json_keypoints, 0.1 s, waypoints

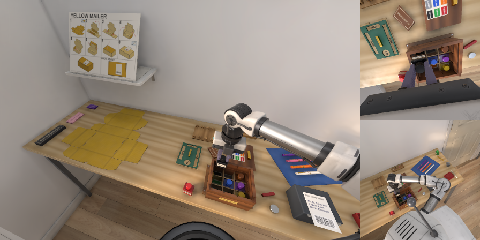R 621 -50 162, 0 0 -100, 0 -100 0, 23. Base. Camera 251 25 656, 72 22 -65, 30 -96 0
{"arm": {"points": [621.4, -49.6, 281.5, 621.0, -28.7, 161.5, 621.1, -71.3, 161.6]}, "base": [0.0, 0.0, 0.000]}

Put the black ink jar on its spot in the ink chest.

{"arm": {"points": [621.3, -49.1, 275.5, 621.0, -40.0, 155.5, 621.2, -60.0, 155.6]}}
